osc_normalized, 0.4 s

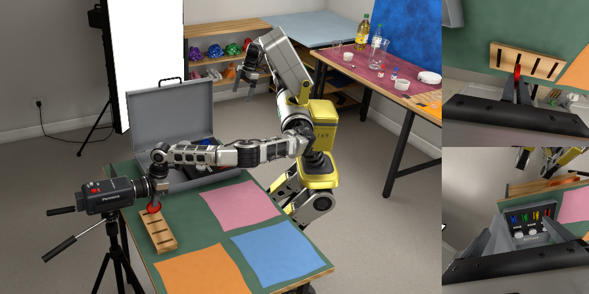R 267 -176 283, 22 13 -97, -49 87 1, 110. L 588 408 118, 16 8 -98, -46 89 -1, 7. Base. Camera 350 1597 1130, 0 -84 -54, -100 -2 3

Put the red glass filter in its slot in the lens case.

[0.000, 0.000, 0.000, 0.000, 0.000, 0.000, -1.00, -0.285, -0.397, 0.126, 0.000, 0.000, 0.000, 1.00, 0.000, 0.000, 0.000]
